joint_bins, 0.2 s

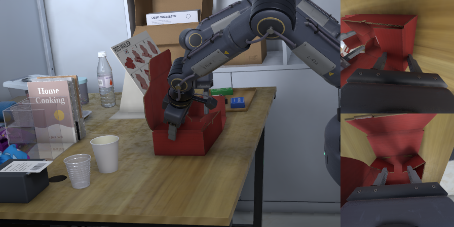R joints -4 49 19 72 -32 68 -56, 570 -87 826, 1 7 -100, -100 5 -1, 56. L joints 15 41 23 89 -4 36 -8, 584 105 830, 28 -53 -80, 23 85 -48, 58. Torso joints 387. Base. Camera 160 1603 1296, 27 -93 -26, -96 -25 -10

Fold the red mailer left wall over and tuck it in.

128 128 128 128 128 128 128 130 105 122 105 142 110 97 147 120 128 128 128 128
